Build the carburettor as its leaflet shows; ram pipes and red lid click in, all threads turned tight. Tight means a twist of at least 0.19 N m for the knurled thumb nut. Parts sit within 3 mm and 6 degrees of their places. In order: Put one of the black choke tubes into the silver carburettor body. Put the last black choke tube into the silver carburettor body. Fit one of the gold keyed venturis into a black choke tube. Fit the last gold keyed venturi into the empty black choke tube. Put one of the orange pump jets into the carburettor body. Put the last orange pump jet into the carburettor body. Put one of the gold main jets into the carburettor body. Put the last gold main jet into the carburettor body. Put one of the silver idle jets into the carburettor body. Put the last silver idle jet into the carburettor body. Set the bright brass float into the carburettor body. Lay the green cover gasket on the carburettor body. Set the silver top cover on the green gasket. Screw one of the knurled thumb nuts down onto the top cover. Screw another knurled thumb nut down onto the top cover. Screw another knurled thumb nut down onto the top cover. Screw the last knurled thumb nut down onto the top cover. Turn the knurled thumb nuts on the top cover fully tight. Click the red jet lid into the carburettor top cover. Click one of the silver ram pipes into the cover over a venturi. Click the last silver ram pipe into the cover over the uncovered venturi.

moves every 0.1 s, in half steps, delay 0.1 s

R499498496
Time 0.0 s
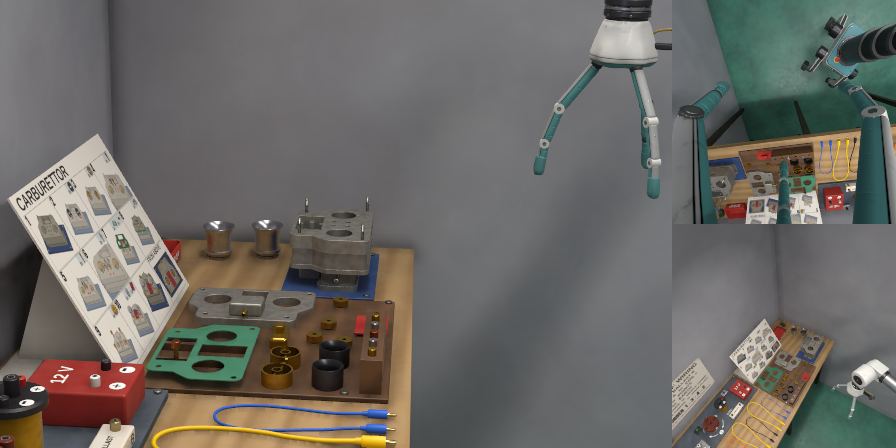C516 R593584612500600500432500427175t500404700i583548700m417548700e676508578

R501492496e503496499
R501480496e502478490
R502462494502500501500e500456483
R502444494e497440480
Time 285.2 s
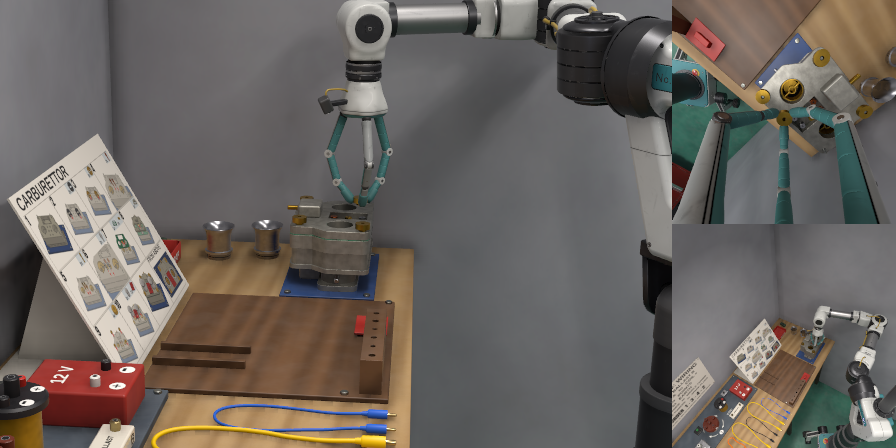C516 R514619716500600502469498595019t500485699i514508699m486508699e603543731

R520486625503404497500e525498496
R519488618503410497500e516498497
R513496592503428497500e504502499
R509504563505450498500e497508501
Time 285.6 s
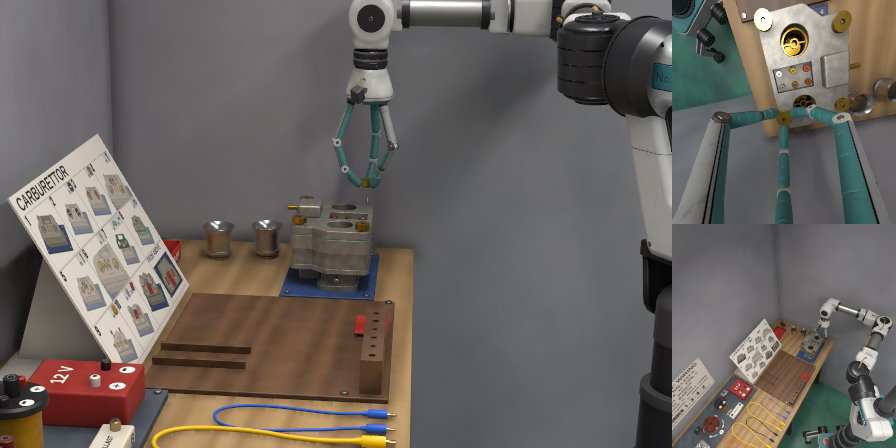C516 R518617738500600503423498564019t500485699i514508699m486508699e607543731

R504506531504472499500e493508502
Re493506502
R501500498
hold
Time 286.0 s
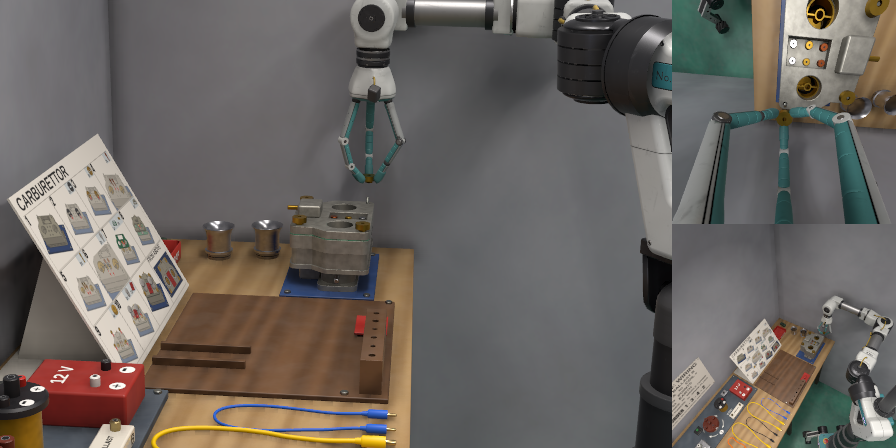C516 R518619744500600505413498550019t500485699i514508699m486508699e608544731

R499498496
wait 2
R498496495
hold
R498496495
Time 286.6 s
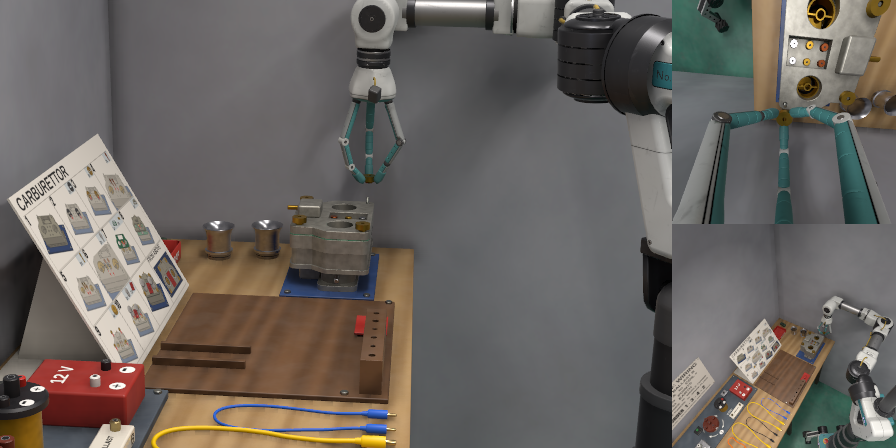C516 R518619744500600505413498550019t500485699i514508699m486508699e608544731

hold
hold
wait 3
R500508494498500499500
R498518493
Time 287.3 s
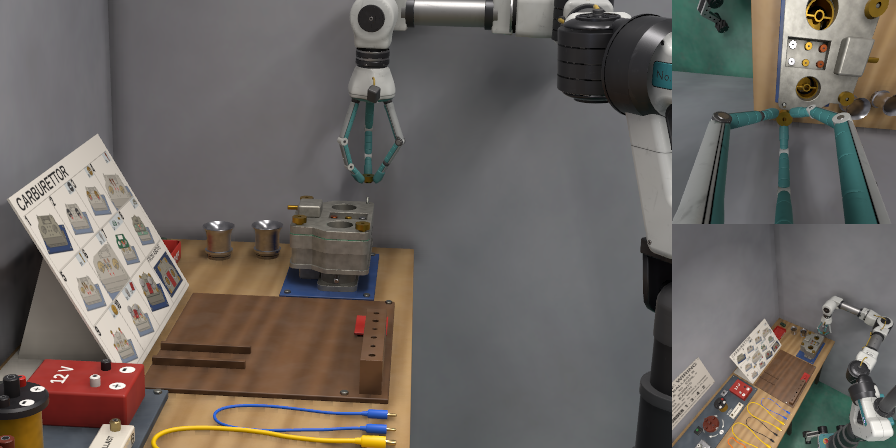C516 R518619744500600505413498550019t500485699i514508699m486508699e608544731

R499528491498500499500
R499528491498500499500
R501526492i484491494
R499520496
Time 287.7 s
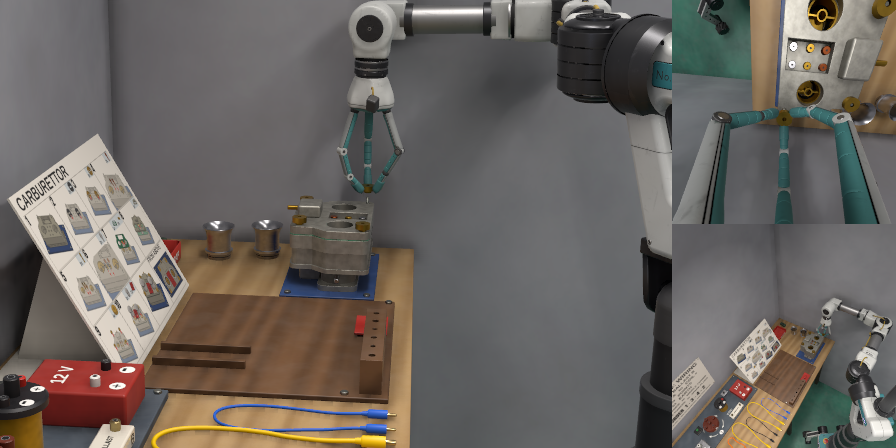C516 R518624743501600504413499550019t500485699i514508699m486508699e607545731

R499516496
R499512497
R499508496
hold
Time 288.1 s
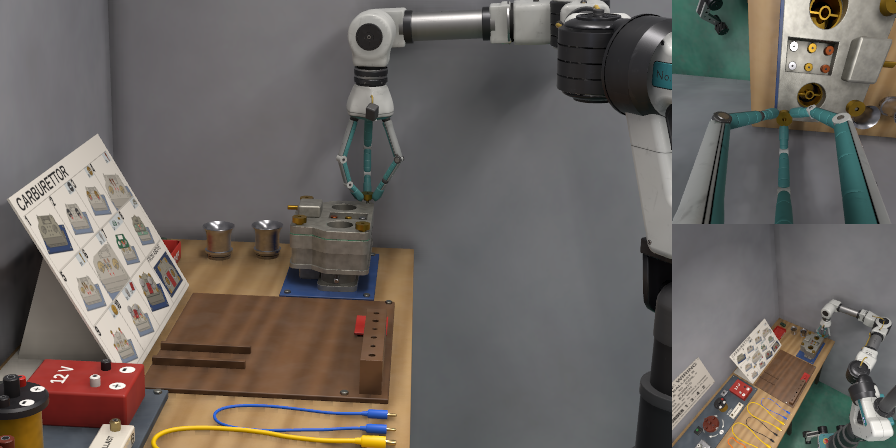C516 R518627743501600504413499550019t500485699i513508699m485508699e607545731

hold
R499498496499548502500e491506501
R499498496501598504500e491508501
R498498495501634504500
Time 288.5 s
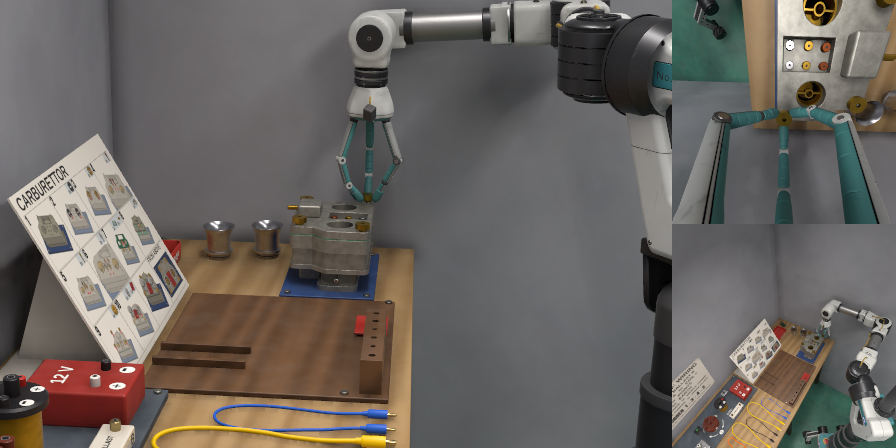C516 R518627743501600503428498569019t500485699i513508699m486509699e607546731

R498498495501642504500e489508502
R498500495501644504500
R498500495501644504500e493510502
R497498497502646505500
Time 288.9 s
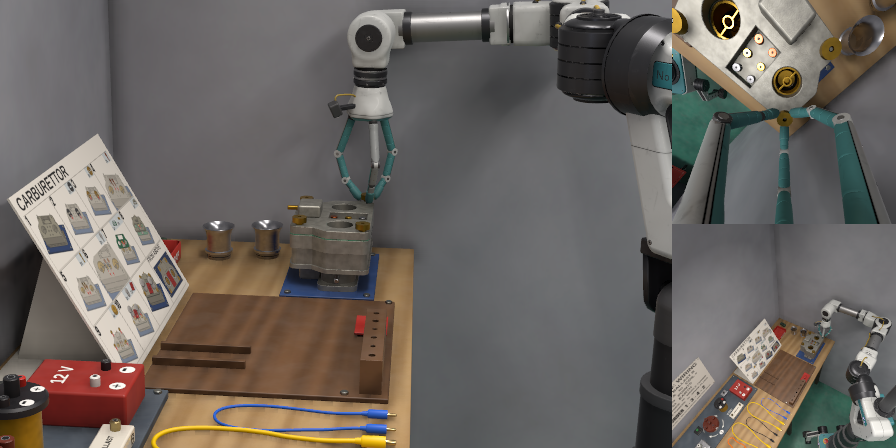C516 R518627742501600503506497600018t500486699i514508699m486509699e606546731

R495498496502646505500e491506501
R497498497502646505500
R496498499502644507500e491508501
R496498499500644506500e493510502
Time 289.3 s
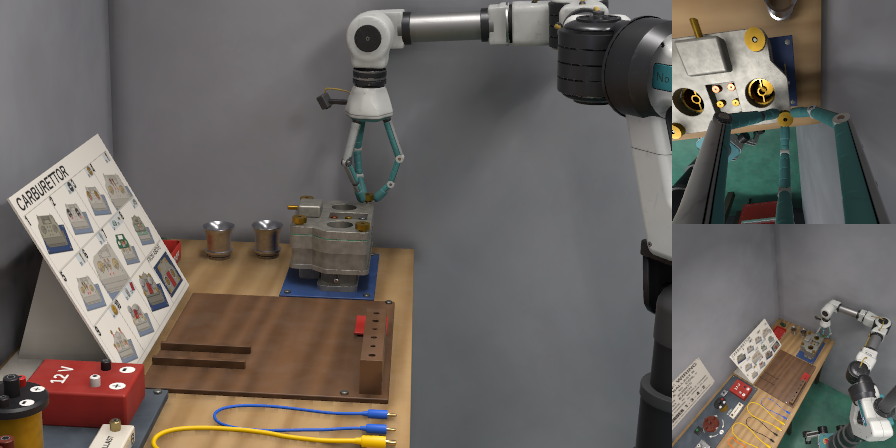C516 R517627742501600504581497559019t500486699i514508700m486510699e606546731

R496500499500644506500t500509497m514490494
R498500499501646504500e493508502
R498500499502646505500
R498498499502646505500i482492493m512490495e491508501
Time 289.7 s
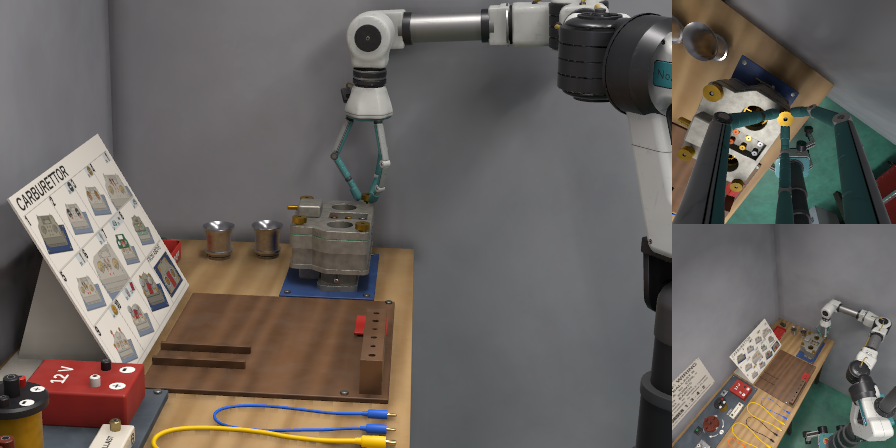C516 R517627743501600503597500475018t500486699i515508700m487510698e606547731

R498498499502644505500
R500498500501644504500e491510501
R501498498501644504500
R501498498502646505500e496508501
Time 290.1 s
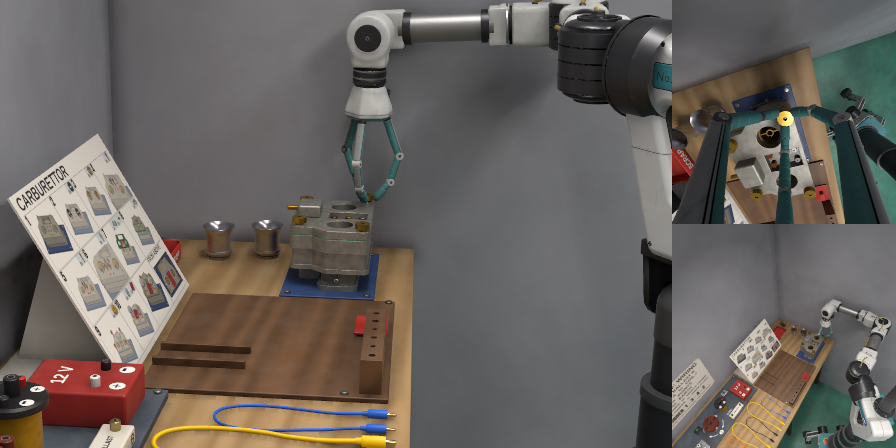C516 R517627743501600503543502410018t500486699i515508700m487509698e606547731

R501498498502646505500
R501498498502646505500e496510501
R501498498501644504500
R501498496501644504500e493508502
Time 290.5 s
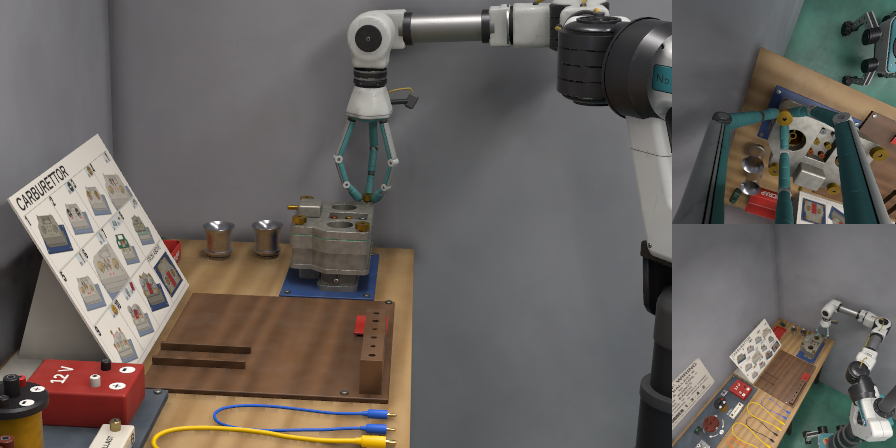C516 R518627743501600503458504409018t500485699i514508699m487508698e606547731

R501498496501644504500e493506502
R501498496502646505500
R501498496502638505500t501508497i486495495m509494497e496508501
R499498496501596504500t500503499i495498499m503498499
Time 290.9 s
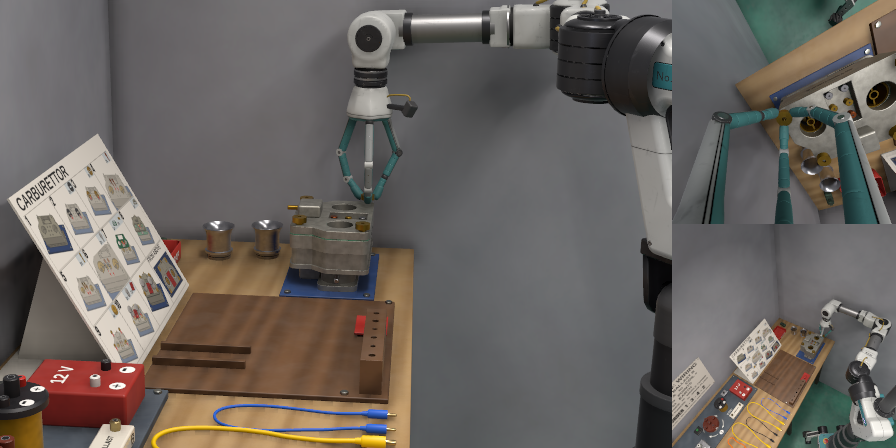C516 R518627743501600504404502474019t500485699i514508699m486508699e607547731

R499496496499542502500t500499500i501500500m500501500
R499494496501466498500t500499500i502501500m500501500
R499492496501406496500t500498500i502501500m499501500e493500502
R499492496499368496500t500498500i502501500m499501500e493500502
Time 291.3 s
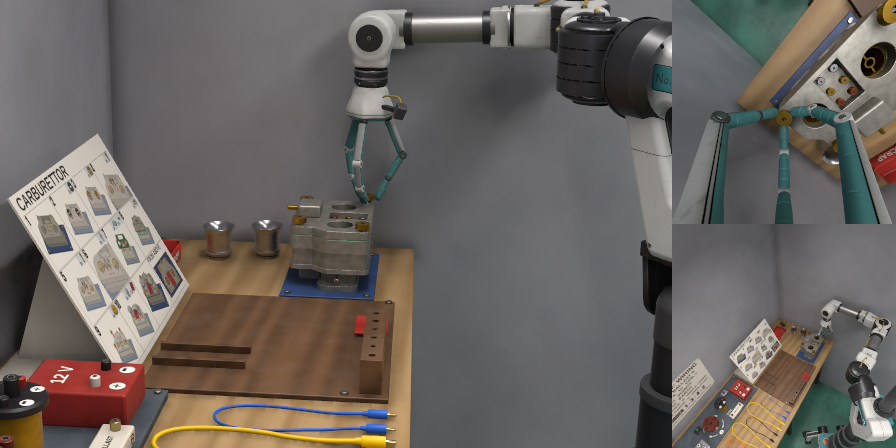C516 R518627743501600504404502471023t500482699i516509699m484509699e607547731

R501494498499356496500t500497500i502501500m498501500e491500501
R501498498500354494500t500499500m499500500e491500501
R499498497500354494500t500499500i501501500
R499496496500354494500t500499500i501501500m499500500e493502502
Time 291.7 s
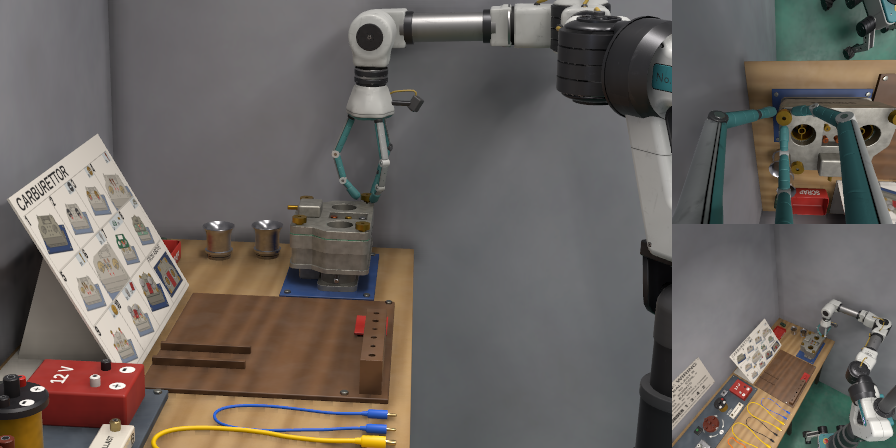C516 R518627743501600504462504408027t500480699i518510699m483510699e607547731

R501498498500354494500m499501500
R501498498499354496500t500499500e491502501
R499498496500354494500m499501500e491502501
R499498496500354494500
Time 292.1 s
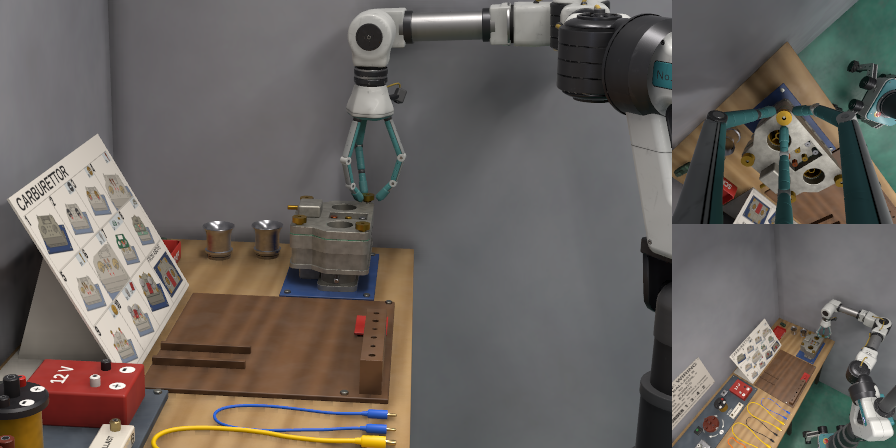C516 R518627743501600504547503412029t500479699i519511699m482511699e607547731

R501496496500354494500e493504502
R501498498500354494500
R499498497499354496500e491504501
R499498497500354494500e491500501
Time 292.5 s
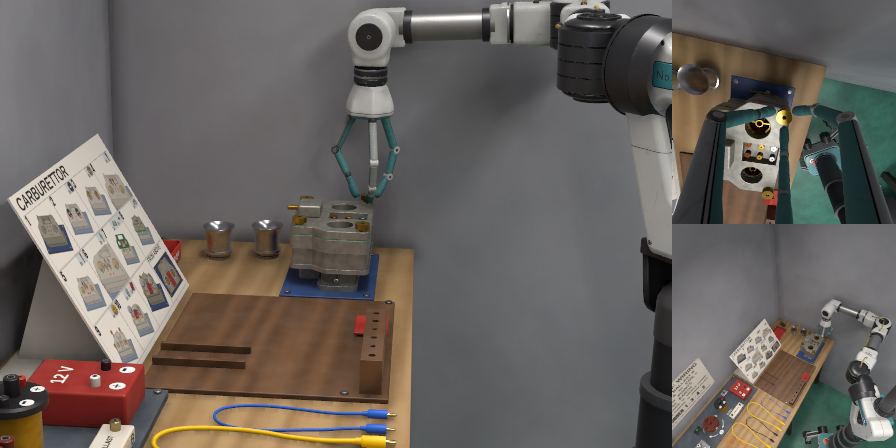C516 R518627743501600504598500481030t500479699i519511699m481511699e607546731

R499498496500354494500e491504501
R501496498500354494500
R501498498500354494500e491502501
R501496498500354494500
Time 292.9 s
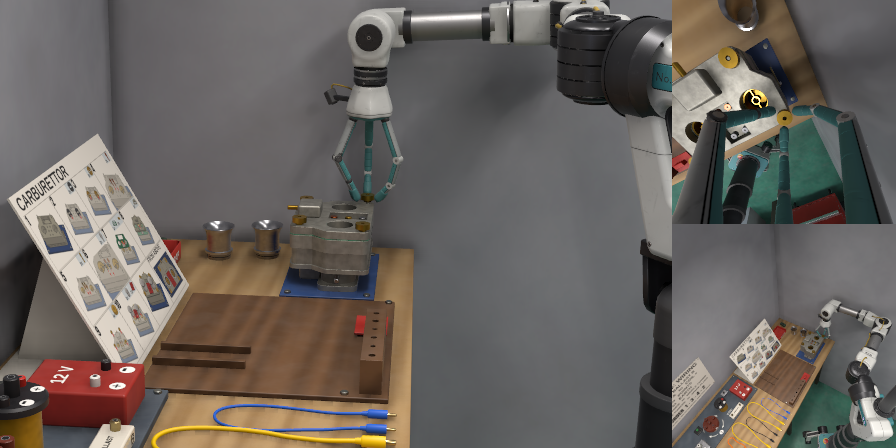C516 R518627743501600505577496564030t500479699i519511699m481511699e607545731

R499498496500352494500e493508502
R499496496498352493500
R499498497498354493500e493508502
R499498497500354494500
